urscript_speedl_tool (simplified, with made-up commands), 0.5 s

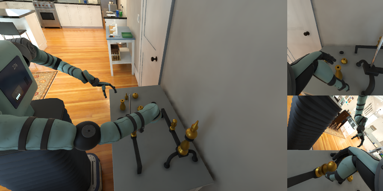R -17 615 452, 0 100 0, -78 0 63, 39, tips 13 14 104, 18 65 105, 4 65 105. L -198 601 716, 47 77 -44, -68 0 -73, 73, tips 13 3 105, 18 -82 106, 3 -82 106. Base. Camera 1552, 4 64 77, 100 -6 0

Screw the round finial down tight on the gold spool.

right: speedl(in_tool([0.000, 0.001, 0.001, 0.00, 0.00, 0.06]), a=5)
right: rq_move(168)
right: set_thumb([0.000, 0.004, 0.000])
right: set_index([0.001, -0.014, 0.000])
right: set_middle([0.000, -0.018, 0.000])
left: speedl(in_tool([-0.001, -0.001, 0.000, 0.00, 0.00, 0.00]), a=5)
left: rq_move(26)
left: set_thumb([0.000, 0.000, 0.000])
left: set_index([0.000, 0.000, 0.000])
left: set_middle([0.000, 0.000, 0.000])
set_base([0.000, 0.000, 0.000])
